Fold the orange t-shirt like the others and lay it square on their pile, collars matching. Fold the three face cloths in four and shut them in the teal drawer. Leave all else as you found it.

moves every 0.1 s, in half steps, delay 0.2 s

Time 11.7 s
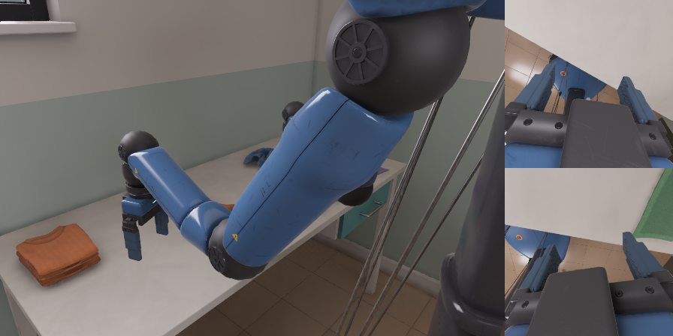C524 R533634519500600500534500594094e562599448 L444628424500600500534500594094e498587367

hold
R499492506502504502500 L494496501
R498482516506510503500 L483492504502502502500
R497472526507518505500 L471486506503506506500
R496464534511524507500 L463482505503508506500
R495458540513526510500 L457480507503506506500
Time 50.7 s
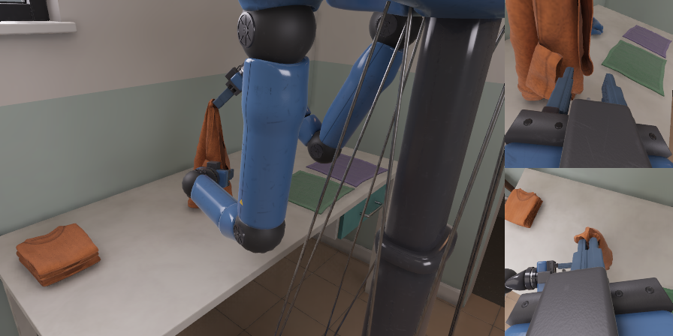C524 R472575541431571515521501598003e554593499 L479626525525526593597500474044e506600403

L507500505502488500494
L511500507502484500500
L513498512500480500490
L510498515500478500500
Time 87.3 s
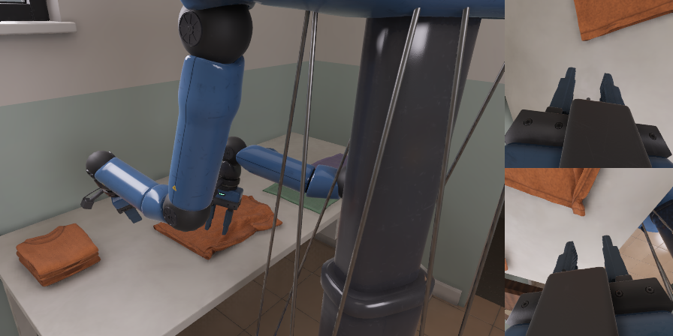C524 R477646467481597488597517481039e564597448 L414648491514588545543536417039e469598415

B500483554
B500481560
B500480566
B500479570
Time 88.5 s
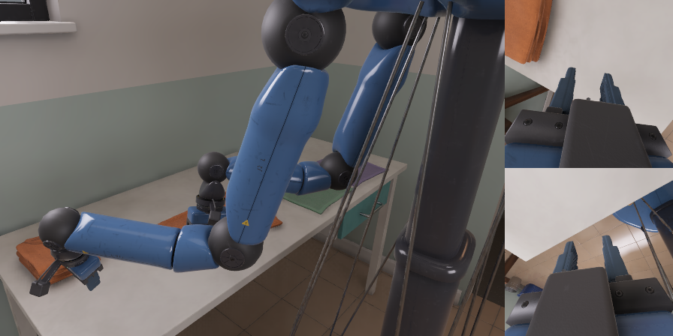C524 R474646432491597479590517540039e556597466 L408648415485588545582536456039e497598385

B500477572
B500479568
B501480563
B501482557
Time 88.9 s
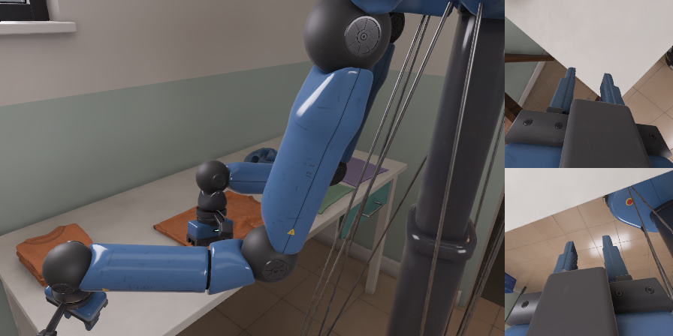C524 R478646419496597477578517560039e550597471 L419648387475588540590536477039e512598378

B500484551
B499487544
B500489537
B500491529
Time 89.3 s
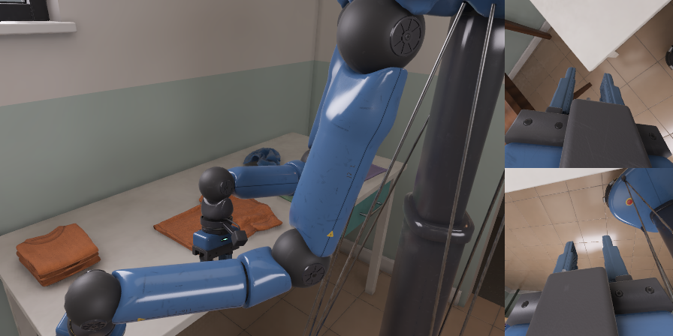C524 R484646410500597477566517573039e545597474 L431648368468588535593536493039e524598376

B500493521
B500496512
hold
hold
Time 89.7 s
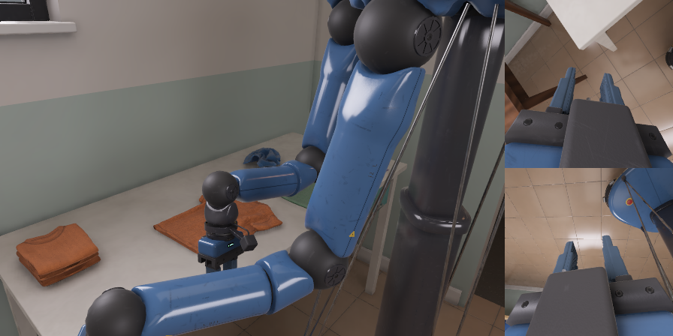C524 R487646406502597477559517579039e542597475 L438648358465588532593536502039e530598376

L500500498
hold
hold
hold
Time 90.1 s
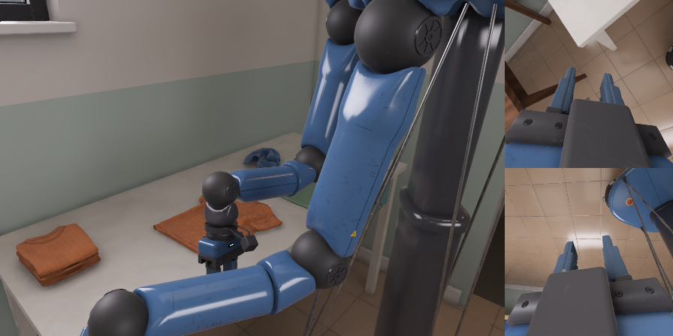C524 R487646405503597477558517579039e542597475 L439648358465588532593536503039e531598376

R500500504 L500498502
R501498520502494502500 L501498510500492498500
R503498541502486502500 L503496521502484496500
R504498563503478504500 L506492533503476494500
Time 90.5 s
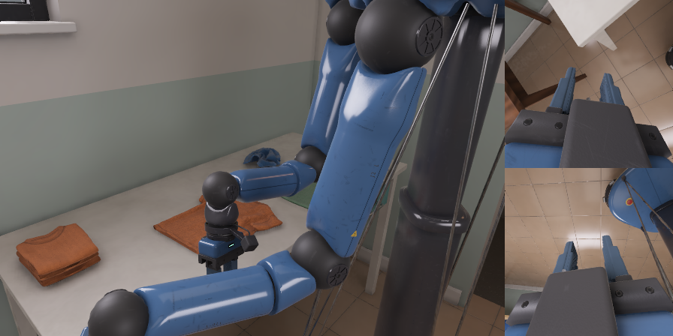C524 R487646406503597477558517579039e542597475 L439648358465588532593536503039e531598376

R504498579503474506500 L507490541503470492503
R502498585505472507500 L508490545503468492500
R500498583505472507500 L508492545503468492500
R496498578505472507500 L507494543503468490500
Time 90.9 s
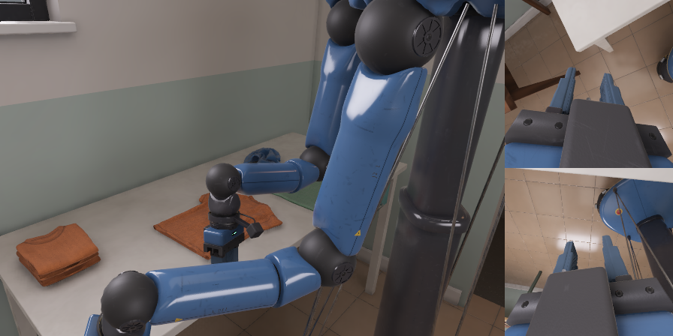C524 R488645418503598480545517588039e547599482 L440647364464589527593531520039e535599379

R495498576505472507500 L509494543503470490500
R493498576505472507500 L508494545503470492500
R493500576505472507497 L510496548505468493500
R489500573505472507500 L510496548505468491500
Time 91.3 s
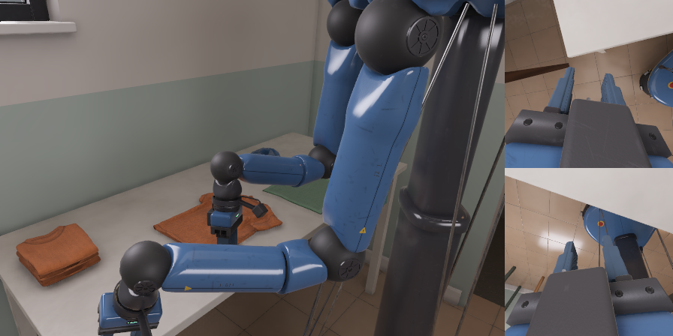C524 R488645437501599483524516596039e553600489 L442645374464591520587525543042e540600383

R487500569505472507500 L510498548503468490500
R486498567505472507500 L510498548503468492500
R484500565505472507500 L512498548503468492500
R480500562505474507500 L514498548503468490500
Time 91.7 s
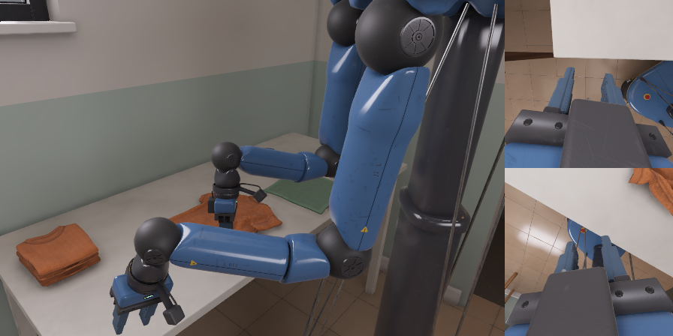C524 R486645453500599487502513599036e558601492 L444645385466593513575518564042e543600385

R478498560507472507500 L514500548505468491500
R477498556507472507500 L512500550505468493500
R475500551505472507500 L514500552503468490500
R474500547505472507500 L514498552503468490500
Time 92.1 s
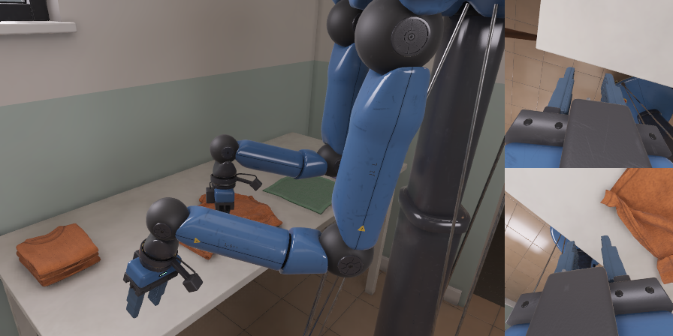C524 R482644467497599490480509598036e559601493 L447644396470595508558512581042e544601387

R470500545505472507497 L514498552503468492500
R469500540505472507497 L514500552503468492500
R467500536505474507497 L516502552505468491500
R466500532503480504500 L516502552505468491500
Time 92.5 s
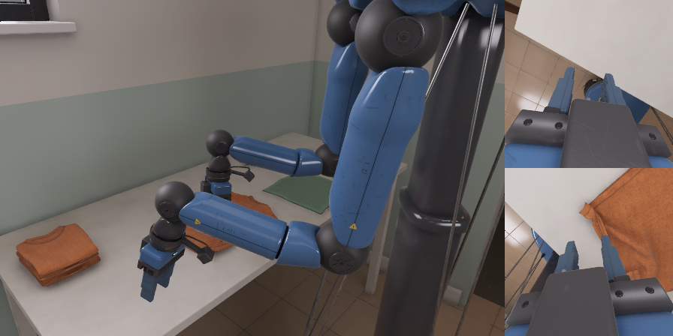C524 R476645478494600493459504591036e557601493 L450644407475597502537507593042e542600388

R464500530502486500497 L515500554505468493500
R462504530502488498500 L515504554505468495500
R460506529504490499500 L515508554503468494500
R458508527504492499500 L517508557503468492500
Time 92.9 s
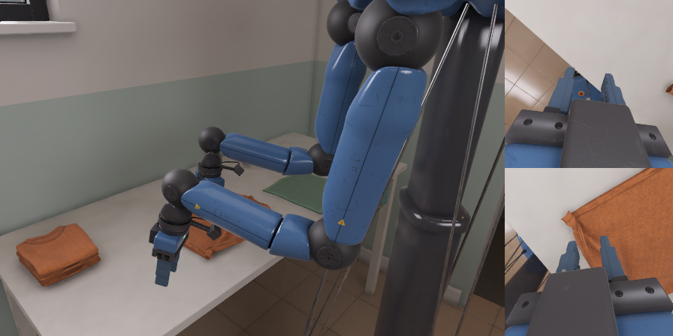C524 R468645486492600494445501583033e551600493 L454644419481598500513503599042e539600391

R458512529502494498500 L517510559505468493500
R456514529502492498500 L517514559505468495500
R454516529502492498500 L519516559505468495500
R452518528502492498500 L519518559505468495500
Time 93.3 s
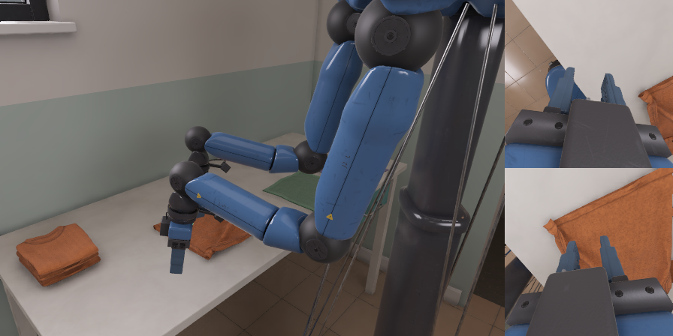C524 R459647492494600496439500579033e542599494 L458647432486599498488501599042e536599395

R450518528502492498500 L519518561505468495500
R448520528502492498500 L519520561503468494500
R446522528502492498500 L519522561503468494500
R446522528502492498500 L520524563505466493500
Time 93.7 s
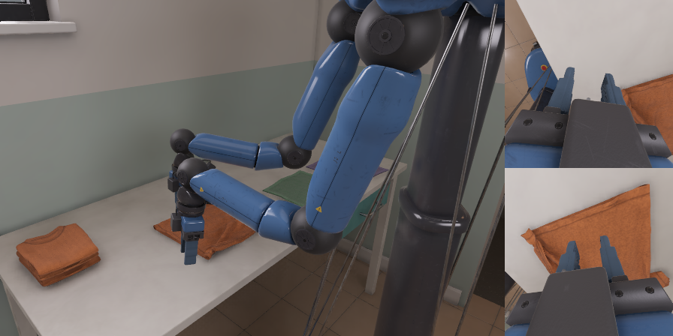C524 R448651499497600497434500575033e530596496 L462651445491600497463499593042e532598400

R444522525502492498500 L520524563505466493500
R442522525502492498500 L520522565505468495500
R443522523502492498500 L521522561505470495500
R455518519502494500500 L516518548502476496500
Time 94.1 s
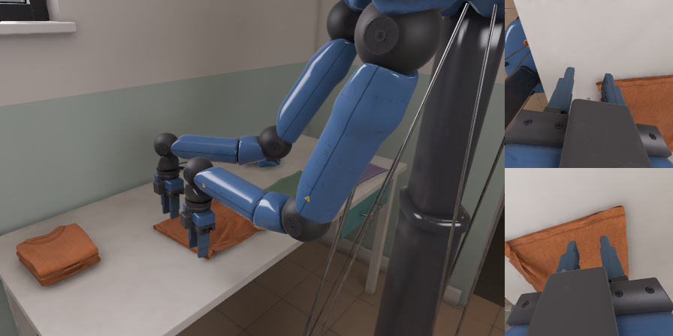C524 R436656505499600498429501571033e516589498 L467656459496600498441499581042e528595407

R472512511502496500500 L510512533502484498500
R487506504 L506506517502492498500
hold
hold
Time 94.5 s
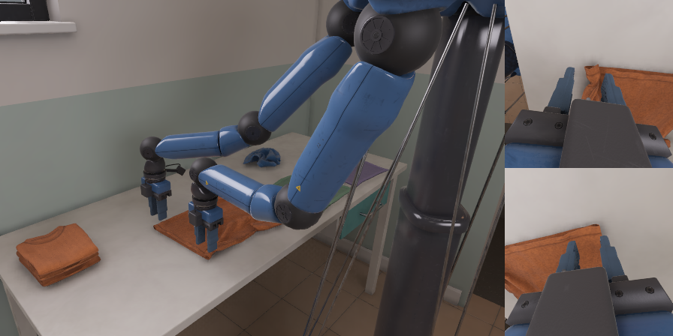C524 R426661510500600499426501567033e503580501 L470660470500600499427500568042e526593413

hold
hold
hold
R500506502 L500508502
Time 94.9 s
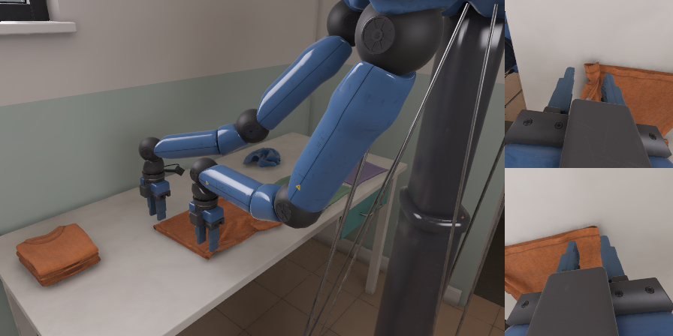C524 R426661510500600500426500567033e502579501 L471661471500600500426500567042e525593413

R500514502 L502516502
R498520504 L501522504500498500500
R498526504 L500528504
R497528506 L499532506
